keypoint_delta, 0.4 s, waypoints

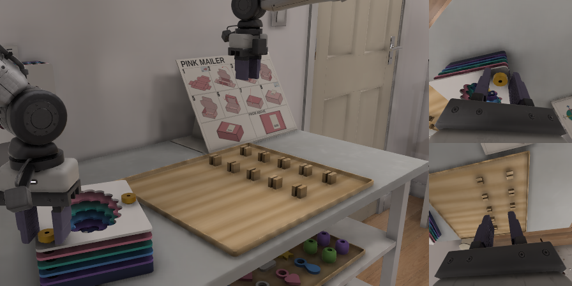R 87 155 1112, -1 100 0, 74 1 68, 30. L -243 302 549, 0 100 0, -100 0 3, 36. Base. Camera 400, 0 29 96, 100 0 0

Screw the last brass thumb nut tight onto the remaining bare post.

R500500500 L500500500516500459484500541 B500500500
